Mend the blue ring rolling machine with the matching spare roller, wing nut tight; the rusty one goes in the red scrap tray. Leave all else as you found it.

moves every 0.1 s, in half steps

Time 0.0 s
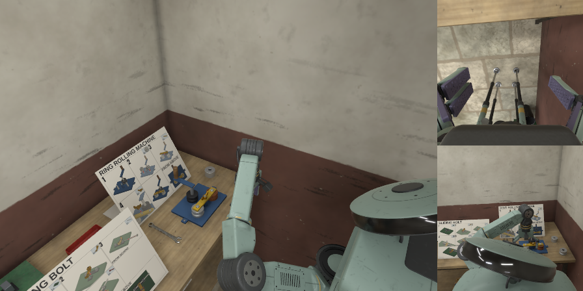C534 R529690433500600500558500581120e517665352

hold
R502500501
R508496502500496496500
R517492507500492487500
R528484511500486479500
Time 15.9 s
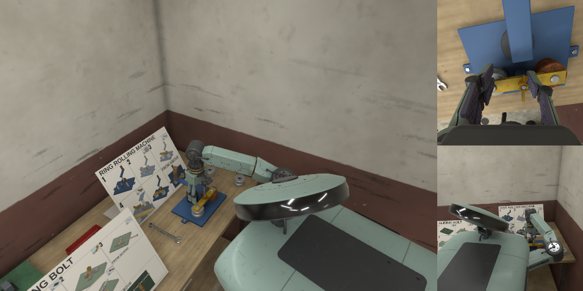C534 R479727483500600500566500575056e564685458

R482500443
R512500442
R538498457
R556500483
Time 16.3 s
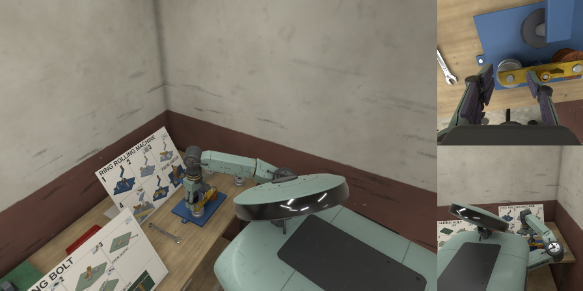C534 R480727472500600501566500575056e567684456

R558500512
R543502538
R519500555e503500499
R490500558
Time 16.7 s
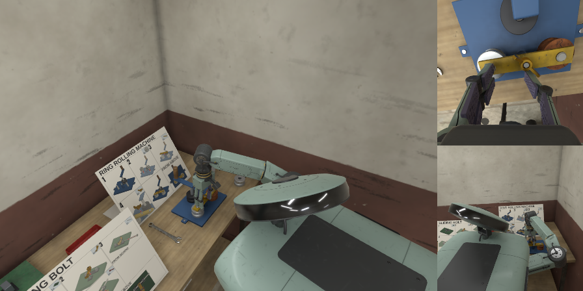C534 R488727478500600500566500575054e573686454

R462500547
R443500520
R441500492
R455500463
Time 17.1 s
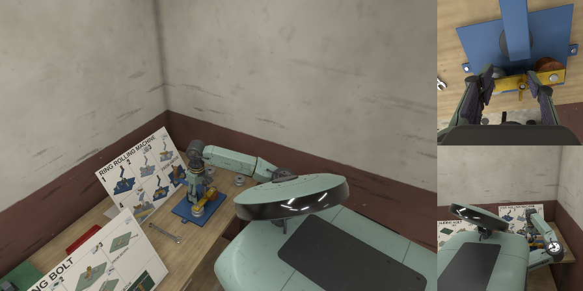C534 R479727483500600500566500575056e564685458

R476500446
R508500443
R536500452
R554500478
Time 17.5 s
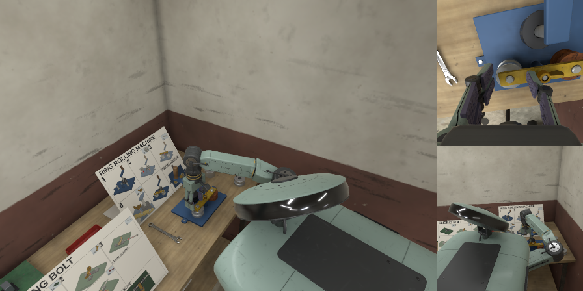C534 R479727472500600501566499575056e567684456

R557500508
R544500537
R524502554
R494502558
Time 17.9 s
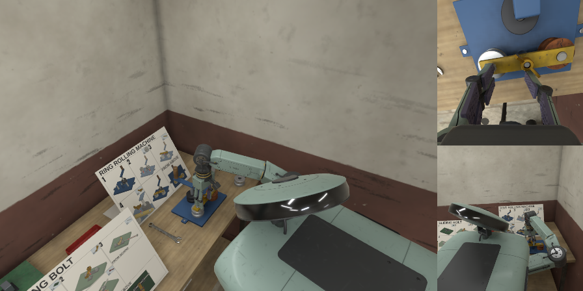C534 R488727477500600500566500575054e573687454

R466500549
R446500524
R439500495
R453500466e468484509
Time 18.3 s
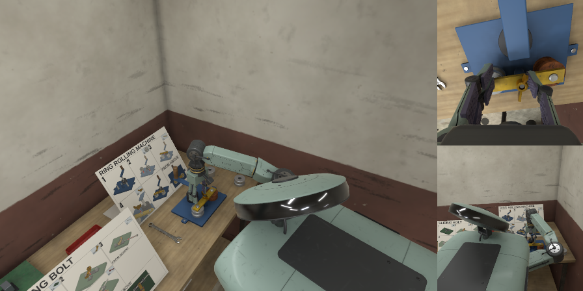C534 R480727483500600500566500575056e564686459

R473500449
R504500441
R532500450
R553500476
